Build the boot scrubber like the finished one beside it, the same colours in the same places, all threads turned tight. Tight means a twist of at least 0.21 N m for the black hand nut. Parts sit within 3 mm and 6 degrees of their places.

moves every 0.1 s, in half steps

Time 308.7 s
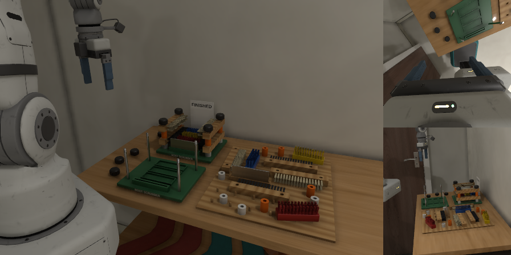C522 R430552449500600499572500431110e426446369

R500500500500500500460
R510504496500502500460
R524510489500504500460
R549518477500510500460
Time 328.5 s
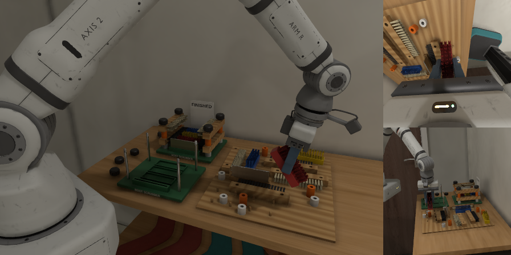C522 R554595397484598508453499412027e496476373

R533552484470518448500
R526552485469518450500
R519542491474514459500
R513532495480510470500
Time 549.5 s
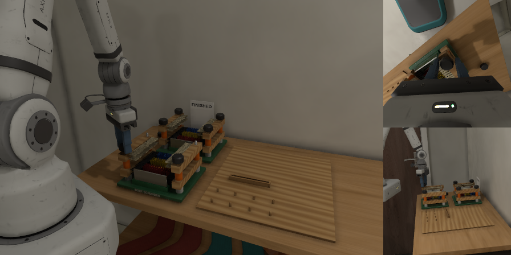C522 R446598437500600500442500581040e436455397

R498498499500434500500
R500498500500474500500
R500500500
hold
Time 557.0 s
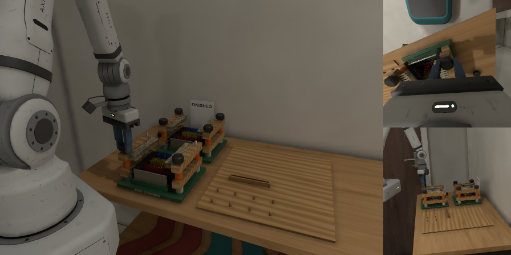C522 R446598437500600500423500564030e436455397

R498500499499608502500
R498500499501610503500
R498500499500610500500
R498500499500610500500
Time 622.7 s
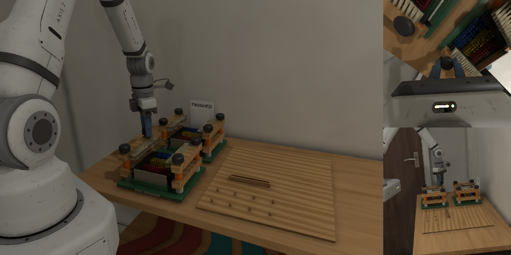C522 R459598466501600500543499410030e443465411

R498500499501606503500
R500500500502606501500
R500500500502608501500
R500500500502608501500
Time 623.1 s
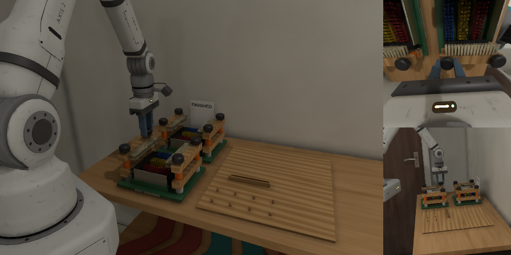C522 R459598466500600499465499406030e443465411

R500500500502606501500
R500500500502606501500
R500500500502608501500
R500500500502608501500
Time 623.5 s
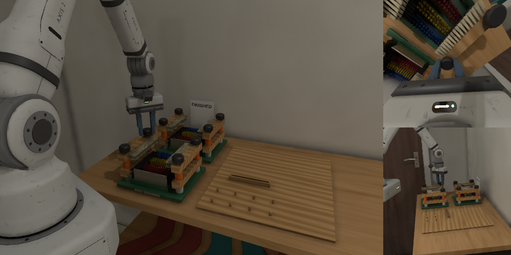C522 R459598466500600500408500460030e443465411

R500500500500600500511
R500500500500560500500
R500500500500512500500
R500500500500456500500
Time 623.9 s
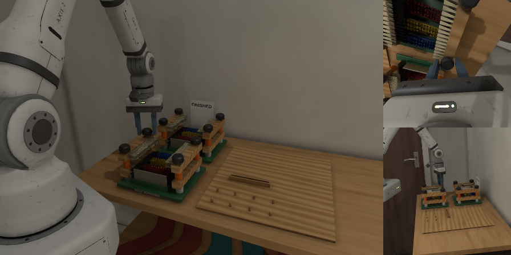C522 R459598466500600500400500504039e443465411

R500500500500414500500
R500498500501396498500
R500498500501392498500
R498500499500390500500
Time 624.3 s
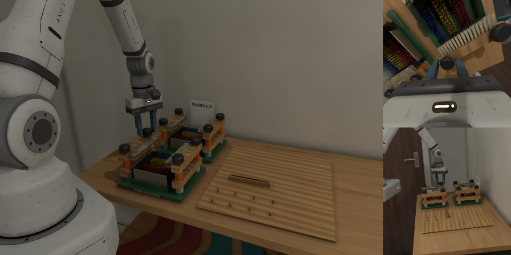C522 R459598466500600500422500438041e443465411

R500500500498390499500
R500500500498390499500
R500500500500392500500
R500500500500392500500
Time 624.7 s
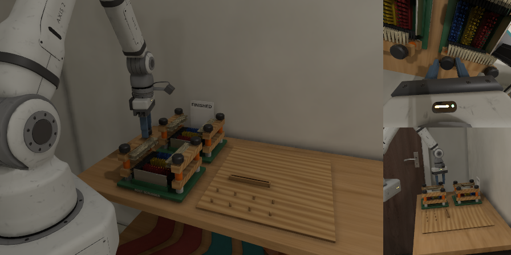C522 R459598466500600500503500400041e443465411

R500500500500390500500
R500500500500390500500
R500500500500392500500
R500498500501392498500
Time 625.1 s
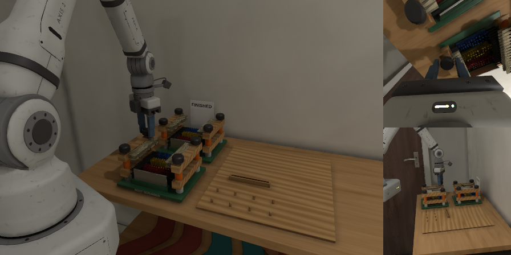C522 R459598466500600500575500434041e443465411

R498498499501390498500
R498500499500390500500
R500500500500392500500
R502500501500392500500
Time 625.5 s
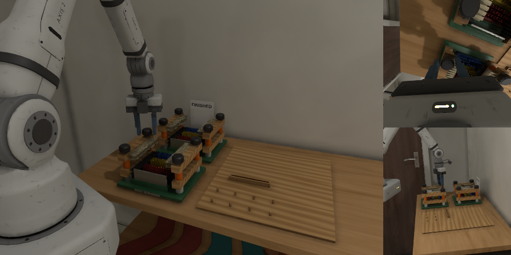C522 R459598466500600500600500510041e443465411

R501500498499392497500
R501500498499390497500
R498500499500390500500
R500498500500392500500
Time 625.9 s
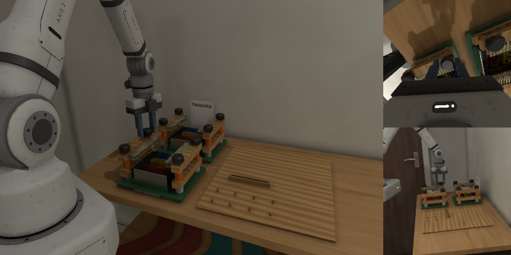C522 R459598466500600500568500573041e443465411

R500500500500392500500
R500500500500392500500
R500500500501390498500
R500498500501390498500
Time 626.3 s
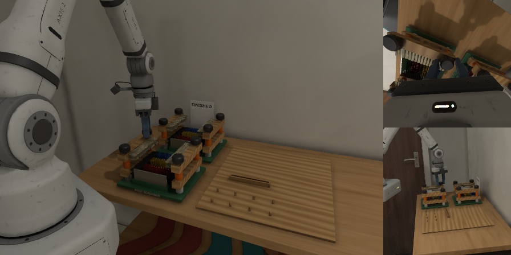C522 R459598466500600500483500599041e443465411

R498498499500392500500
R500500500500392500500
R500500500500398500460
R500500500500436500500
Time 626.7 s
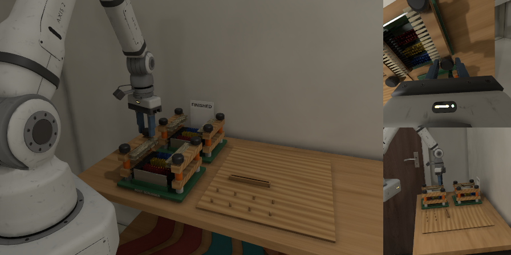C522 R459598466500600500424500565040e443465411

R500500500500476500500
hold
hold
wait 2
R500500500500546500500
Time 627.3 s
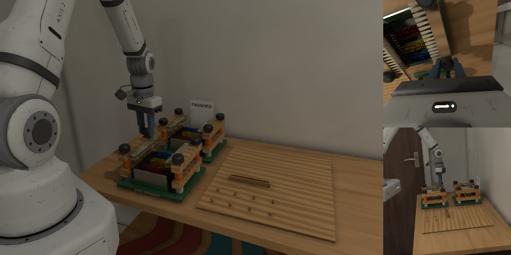C522 R459598465500600500417500556030e443465411

R500500500500590500500
R500500500500608500500
R500500500500610500500
R500500500500610500500
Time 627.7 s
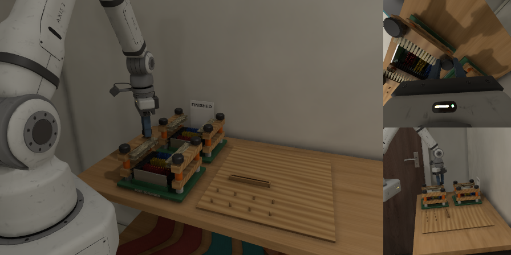C522 R459598466500600500477500597031e443465411

R500500500500608500500
R500500500500610500500
R501500498502610501500
R501500498502610501500
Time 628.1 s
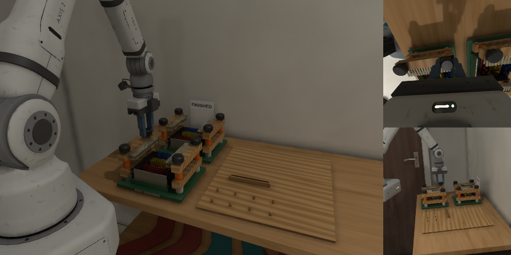C522 R459598466500600500547500588031e442465411

R501500498502610501500
R499500497502610501500
R499500497500610500500
R499500497499608502500
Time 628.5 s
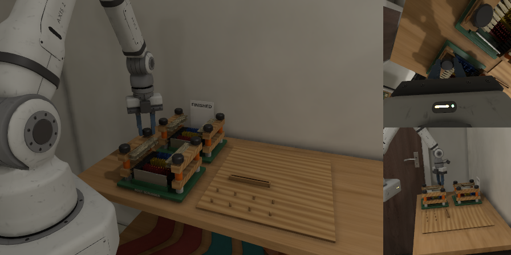C522 R459598466500600500599500515030e442465411

R499500497501608503500
R499500497500610500500
R499500497499610502500
R499500497501610503500
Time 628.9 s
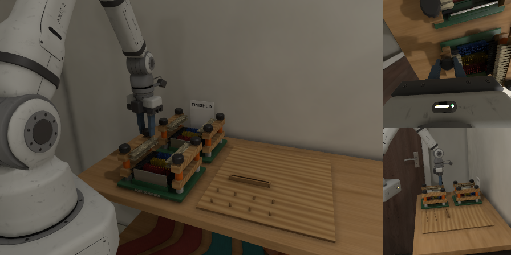C522 R459598466500600500579500438030e443465411

R498500499501610503500
R498500499501610503500
R498500499501610503500
R498500499501610503500
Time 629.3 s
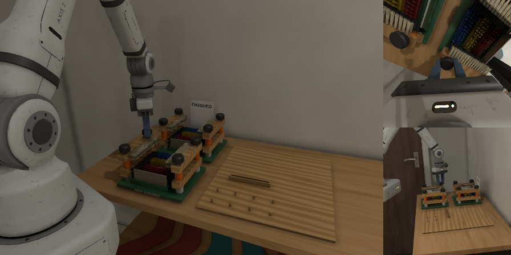C522 R459598466500600500508500400030e443465412

R498500499502610501500
R498500499502610501500
R498500499502608501500
R498500499502608501500
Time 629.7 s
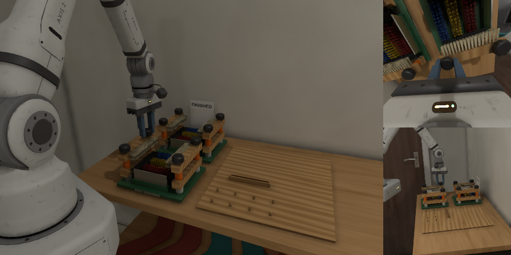C522 R459598465500600499432500426030e443465412

R497500501502610501500
R497500501502610501500
R497500501502602501510
R497500501502564501500
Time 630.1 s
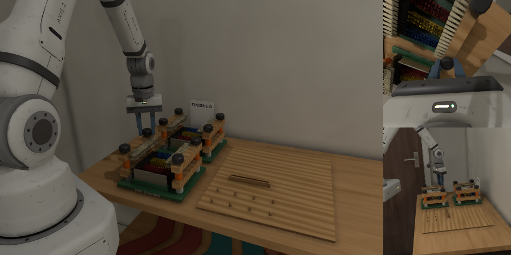C522 R459598465500600500400500497030e443465412

R499500502502514501500
R500500500500456500500
R501500498501412498500
R500500500501394498500
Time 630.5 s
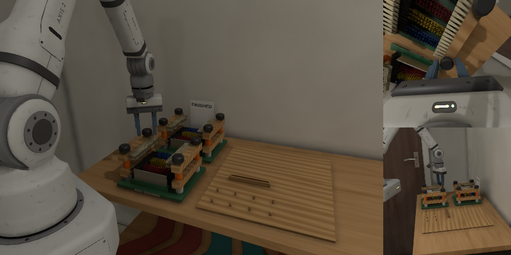C522 R459598465500600500404500474040e443465411

R500498500500392500500
R500498500500392500500
R500500500500390500500
R500500500500390500500
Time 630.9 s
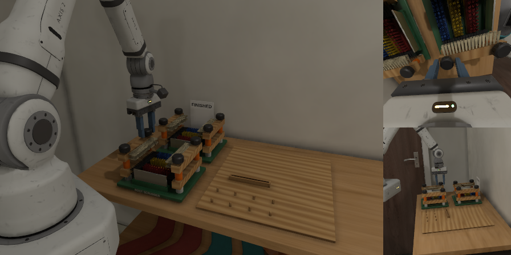C522 R459598466500600500444500417040e443465411

R500500500500392500500
R500500500501392498500
R500500500501390498500
R500500500498390499500
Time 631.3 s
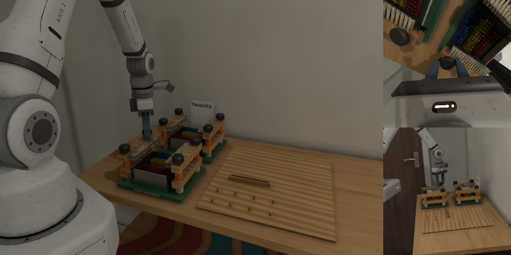C522 R459598466500600501523501403040e443465411

R500500500498392499500
R500500500500392500500
R498498499500392500500
R501498498501390498500
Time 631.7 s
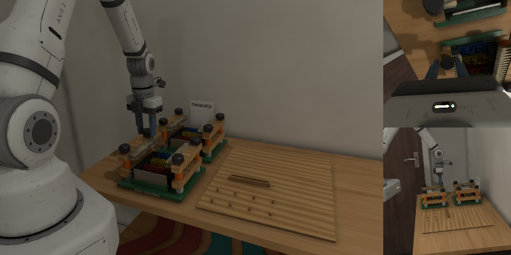C522 R458598466500600500591500459040e443465412

R500500500501390498500
R500500500500392500500
R500500500500392500500
R500500500501390498500
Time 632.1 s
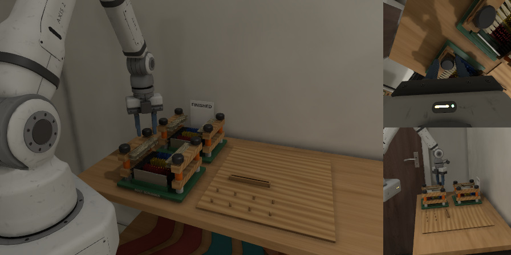C522 R459598466500600500592500539040e443465411

R500500500501390498500
R500500500498392499500
R500500500498392499500
R500500500500390500500
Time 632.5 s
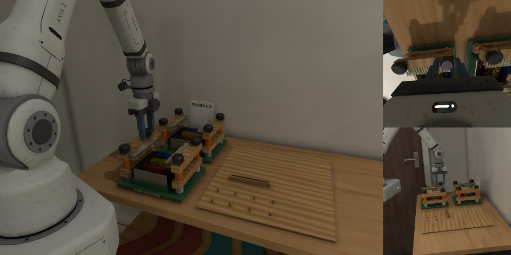C522 R459598466500600500534500594040e443465412

R500498500501390498500
R501498498501392498500
R498500499500392500500
R500500500500392500500
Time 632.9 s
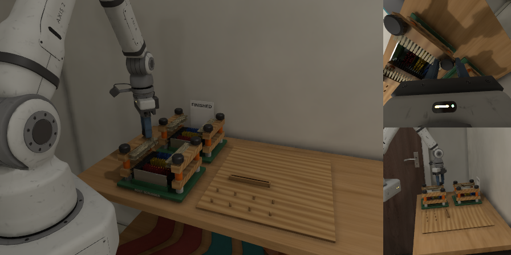C522 R458598465500600500454500589040e443465412

R500500500500398500460
R500500500500436500500
R500500500500476500500
hold
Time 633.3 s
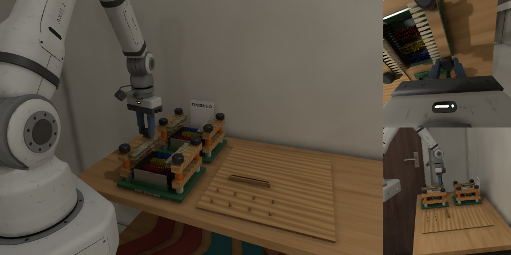C522 R459598465500600500418500557032e443465412

hold
hold
hold
R500500500500546500500
R500500500500590500500
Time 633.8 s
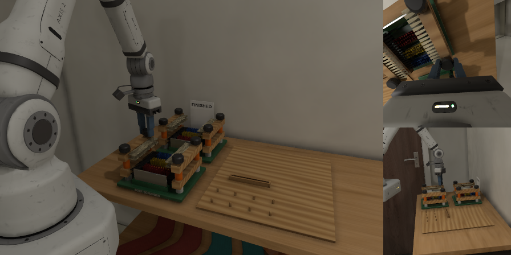C522 R459598465500600500433500574031e443465412

R500500500500608500500
R500500500500610500500
R500500500500610500500
R500500500500608500500
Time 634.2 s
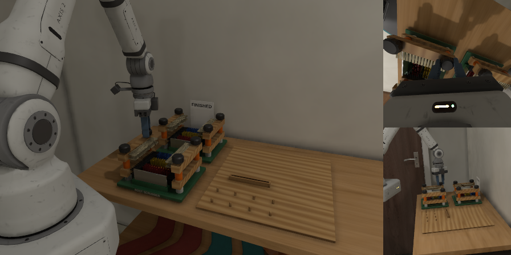C522 R458598466500600500508500600031e443465412

R500500500502608501500
R501500498502610501500
R501500498502610501500
R501500498502610501500
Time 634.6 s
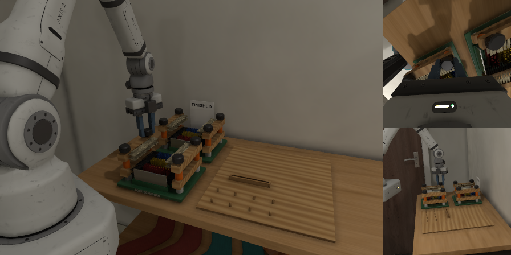C522 R459598466500600500578500562031e443465412

R501500498502610501500
R499500497500610500500
R499500497499610502500
R499500497499610502500
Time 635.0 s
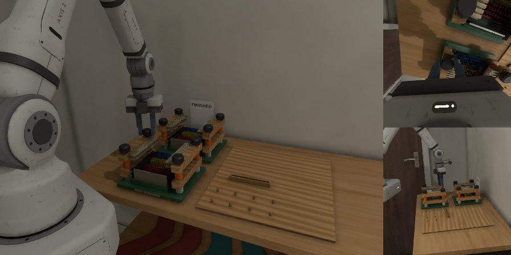C522 R459598466500600500599500484031e443465412

R499500497501608503500
R499500497501608503500
R499500497501610503500
R497500497501610503500
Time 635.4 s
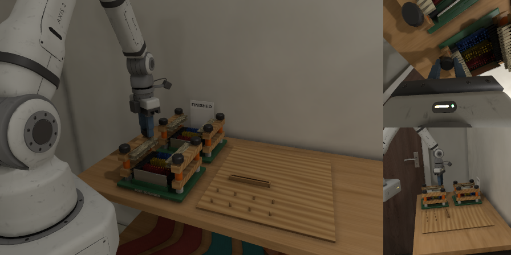C522 R459598466501600500564500423031e443465412

R496500498501610503500
R496500498501610503500
R496500498501610503500
R496500498502608501500
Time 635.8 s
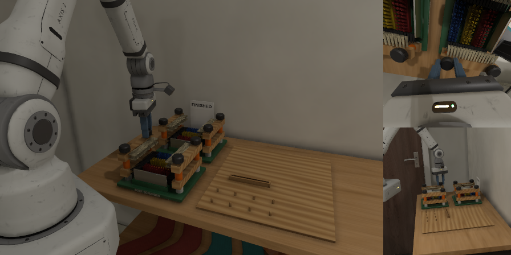C522 R459599466500600499477500403031e443465412

R498500499502608501500
R498500499502610501500
R497500501502610501500
R497500501502610501500
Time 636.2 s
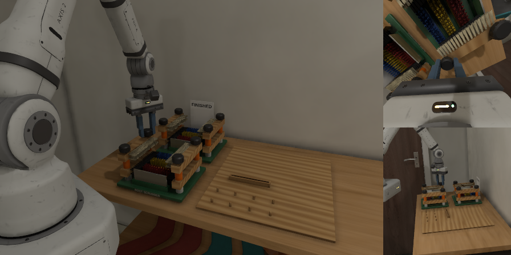C522 R459599465500600499419500442031e443465412

R497500501502610501500
R497500501502602501510
R497500501502562501509
R499500502502514501500
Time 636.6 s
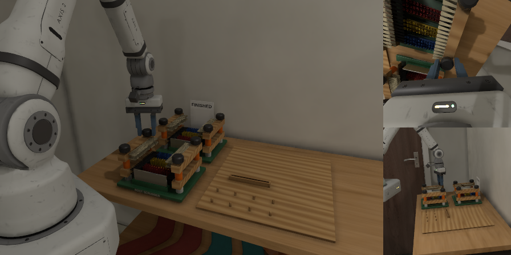C522 R458599466500600500400500506040e443465412

R500498500500456500500
R500498500500412500500
R500500500501394498500
R500500500501392498500
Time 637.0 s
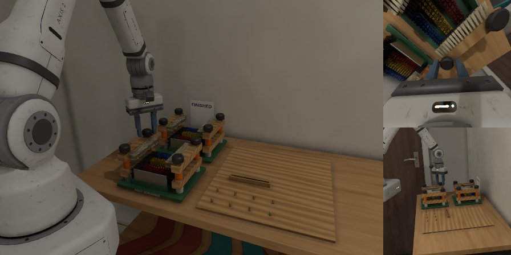C522 R459599466501600500416500446040e443465412

R500500500500392500500
R500500500500392500500
R500500500500390500500
R498498499500390500500
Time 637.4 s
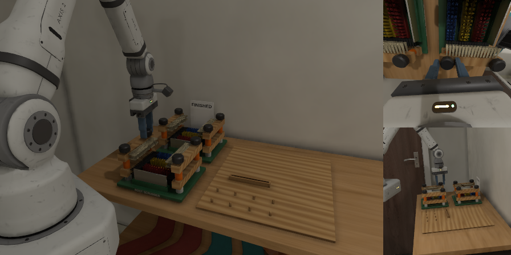C522 R459599466500600500473500404040e443465412

R501498498500392500500
R501500498498392499500
R500500500498390499500
R499500502500390500500
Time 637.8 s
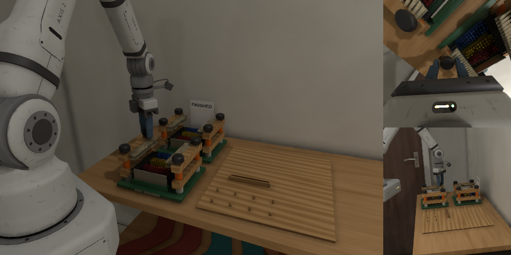C522 R459599465500600500552500414040e443465412

R500500500500392500500
R501500498501392498500
R500500500501390498500
R500500500500390500500
